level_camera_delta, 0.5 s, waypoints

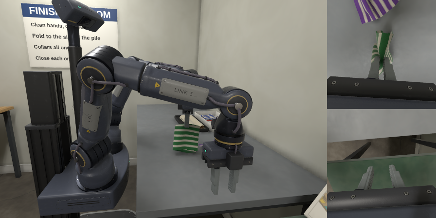R 158 294 392, 0 100 0, 99 0 15, 36. L 115 256 799, 1 99 11, -10 11 -99, 9. Base. Camera 401, 0 22 97, 100 -1 0

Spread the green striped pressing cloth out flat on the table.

R500500500500500500500 L515487525505530499498 B500500500
